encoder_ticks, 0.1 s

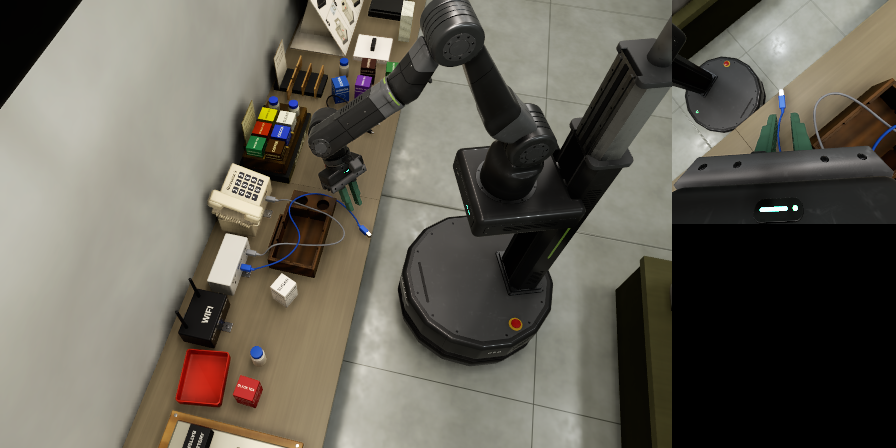R joints -4 43 86 26 69 46, 494 63 93, -26 40 -88, 82 57 1, 18. Torso joints 465. Base. Camera 627 832 1253, -6 -52 -85, -99 11 0
2005,2533,3024,2348,2828,2566,18,465,0,0,2048

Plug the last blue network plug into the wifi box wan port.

1993,2569,3038,2345,2794,2536,18,465,0,0,2048
